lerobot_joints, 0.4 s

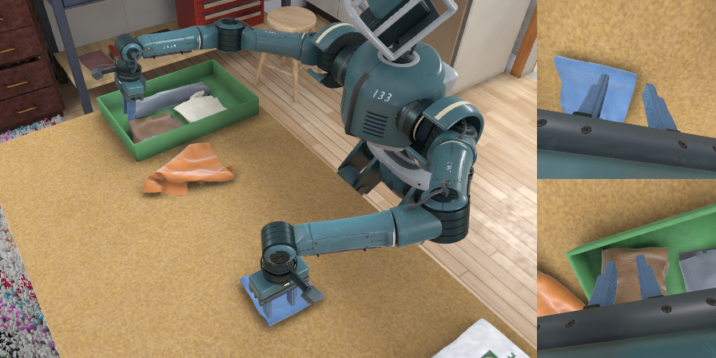R joints 92 49 -83 50 -96 87 1, 602 -468 114, 17 -3 -99, 0 -100 3, 26. L joints 106 42 -113 72 -74 84 117, 553 304 91, -3 0 -100, 100 0 -3, 46. Torso joints 278. Base. Camera 871 787 999, -37 -62 -69, -86 51 1
{"right_j1.pos": 92.0, "right_j2.pos": 48.8, "right_j3.pos": -83.4, "right_j4.pos": 50.4, "right_j5.pos": -96.2, "right_j6.pos": 87.5, "right_j7.pos": 1.0, "right_grip.pos": 24, "left_j1.pos": 106.1, "left_j2.pos": 42.0, "left_j3.pos": -112.8, "left_j4.pos": 72.4, "left_j5.pos": -74.0, "left_j6.pos": 84.3, "left_j7.pos": 116.8, "left_grip.pos": 42, "t1.pos": 278.1, "forward.pos": 0.0, "left.pos": 0.0, "turn_left.pos": 0.0}

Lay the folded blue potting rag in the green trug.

{"right_j1.pos": 92.0, "right_j2.pos": 48.8, "right_j3.pos": -83.4, "right_j4.pos": 50.6, "right_j5.pos": -96.3, "right_j6.pos": 87.4, "right_j7.pos": 1.2, "right_grip.pos": 24, "left_j1.pos": 106.1, "left_j2.pos": 41.5, "left_j3.pos": -112.5, "left_j4.pos": 79.6, "left_j5.pos": -74.8, "left_j6.pos": 82.1, "left_j7.pos": 124.4, "left_grip.pos": 42, "t1.pos": 278.1, "forward.pos": 0.0, "left.pos": 0.1, "turn_left.pos": 0.0}
